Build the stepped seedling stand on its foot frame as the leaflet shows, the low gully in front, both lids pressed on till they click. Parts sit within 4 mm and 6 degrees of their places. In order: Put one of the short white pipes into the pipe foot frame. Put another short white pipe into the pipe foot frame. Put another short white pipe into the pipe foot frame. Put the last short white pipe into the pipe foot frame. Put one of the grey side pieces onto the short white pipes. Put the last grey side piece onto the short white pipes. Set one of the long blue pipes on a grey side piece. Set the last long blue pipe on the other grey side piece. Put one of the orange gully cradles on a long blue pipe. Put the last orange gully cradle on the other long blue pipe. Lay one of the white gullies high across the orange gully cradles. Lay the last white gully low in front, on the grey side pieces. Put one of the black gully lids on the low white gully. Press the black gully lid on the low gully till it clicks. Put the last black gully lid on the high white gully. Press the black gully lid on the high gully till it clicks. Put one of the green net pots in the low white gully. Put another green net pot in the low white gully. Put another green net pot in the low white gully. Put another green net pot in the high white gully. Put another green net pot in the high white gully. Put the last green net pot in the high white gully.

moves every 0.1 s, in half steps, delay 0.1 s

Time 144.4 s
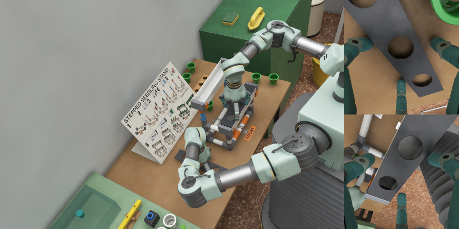C549 R515780485500600500584500446090t500447647i546526647m454527647e567726533 L469829447500600500554500584097t500557647i549472647m452472647e468754378

Rt500508500i495497500
Rt500507500i496498500m505497500
Rt500506500i496498500m504497500
R504496499t500506500i496498500m504498500
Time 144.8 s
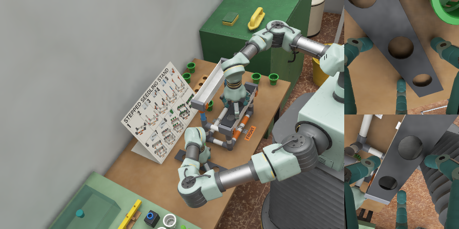C549 R515780485500600500584500446075t500456647i540523647m460523647e567726533 L469829447500600500554500584097t500557647i549472647m452472647e468754378

Rt500506500i496498500m504498500
Rt500506500i496498500m504498500
Rt500506500m504498500
R502498499t500506500i497498501m504498501
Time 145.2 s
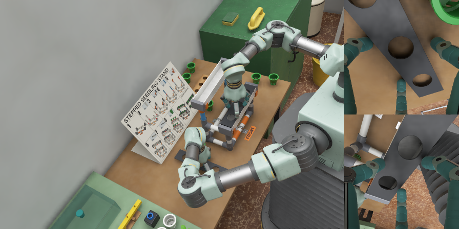C549 R515780485500600500584500446063t500464647i536521647m465521647e567726533 L469829447500600500554500584097t500557647i549472647m452472647e468754378

Rt500506499i497498500m504498500
Ri497498500m504498500
Rt500502500i496497500m504497500
Ri496498500m504497500
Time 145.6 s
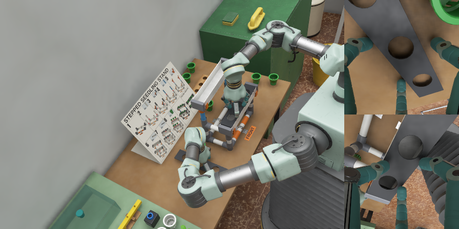C549 R515780485500600500584500446053t500471646i533519647m469518647e567726533 L469829447500600500554500584097t500557647i549472647m452472647e468754378

R504500499i496498500m504497499
R504504499i496498500m504497499
R504512499i496498500
R504518499i496498500m502499500
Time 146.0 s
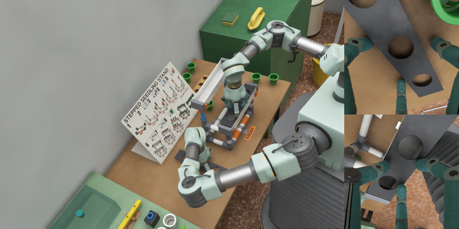C549 R515780485500600500584500446045t500471647i529517647m473515647e567726533 L469829447500600500554500584097t500557647i549472647m452472647e468754378

R502522501i497498500
R502526501
R502530501t500501500 L502498499
R502532501i499499500
